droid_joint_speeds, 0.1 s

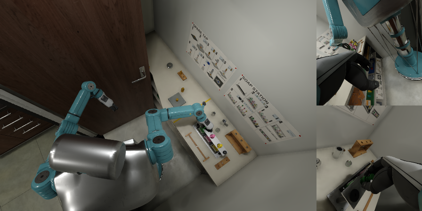R joints 45 -3 97 98 -75 -66 59, 122 -601 987, -3 -2 -100, -87 -50 4, 18, tips 15 30 124, 25 63 125, 6 63 125. L joints 57 1 -51 52 79 -98 -95, 432 4 1070, -2 -2 -100, 71 71 -3, 45, tips 16 -17 125, 24 -76 126, 6 -77 126. Torso joints 523. Base. Camera -44 -221 2169, 34 -8 -94, -28 -96 -2

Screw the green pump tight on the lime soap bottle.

[0.12, 0.11, 0.06, -0.18, -0.28, -0.13, 0.44, 0.97, -0.004, -0.011, 0.010, 0.005, 0.016, 0.011, -0.002, 0.010, 0.006, 0.00, 0.00, 0.00, 0.00, 0.00, 0.00, -0.01, 0.54, 0.000, 0.000, 0.000, 0.000, 0.000, 0.000, 0.000, 0.000, 0.000, 0.003, 0.000, 0.000, 0.00]
